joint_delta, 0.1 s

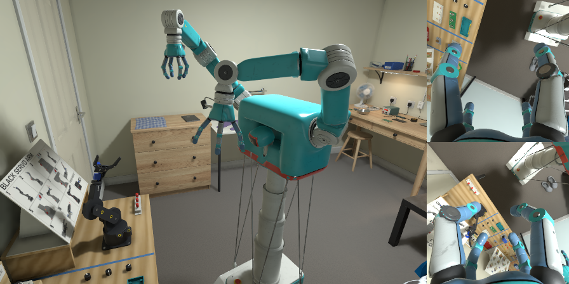R joints 139 48 -103 55 -45 115 127, 441 -203 1457, 0 0 -100, 0 100 0, 63, tips 0 -42 123, 34 0 124, 0 34 124, -34 0 124. L joints 141 54 -122 89 -45 77 -81, 475 199 1298, 14 2 -99, -55 -83 -10, 126, tips 0 73 123, 73 0 123, 0 -73 123, -73 0 123. Torso joints 539. Base. Camera 854 812 1595, -47 -80 -38, -86 51 0

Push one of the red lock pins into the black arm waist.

R500498500498500501499485t500512500i497500500m500497500r503500500 L454490501547454424461500 B500500500
